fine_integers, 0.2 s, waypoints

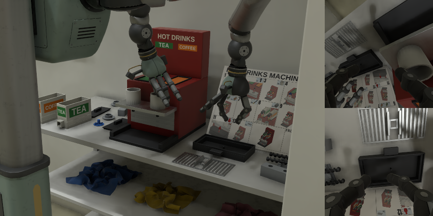R 523 -320 149, -2 3 -100, -6 100 4, 25, tips 0 -22 145, 23 103 129, 0 21 146, -23 103 129. L 432 -95 206, 29 -17 -94, 52 85 1, 57, tips 0 35 144, 23 -101 130, 0 -39 147, -23 -102 129. Base. Camera -630 -861 576, 77 56 -30, 59 -81 2
52320,-31968,14858,988,-31254,-545,2510,0,-2223,14485,2303,10252,12917,0,2057,14649,-2303,10251,12917,43169,-9457,20624,7646,26994,-1260,5696,0,3547,14436,2303,-10124,13045,0,-3918,14664,-2303,-10233,12949,0,0,0

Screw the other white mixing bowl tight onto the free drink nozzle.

52386,-31966,14819,988,-31246,-528,2478,0,-2232,14488,2303,10256,12911,0,2066,14603,-2303,10256,12912,42583,-7544,20544,7531,27036,-1233,6043,0,3947,14536,2303,-10298,12883,0,-3896,14665,-2303,-10229,12960,0,0,0
